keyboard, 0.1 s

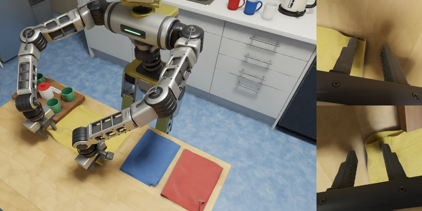R -474 864 662, 7 99 12, 55 -14 83, 40. L -231 863 499, 7 99 12, -55 13 -82, 39. Base. Camera 1691, 1 72 69, 100 -1 0

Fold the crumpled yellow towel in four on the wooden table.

R> a3 r1 s5 L> a3 r2 s5
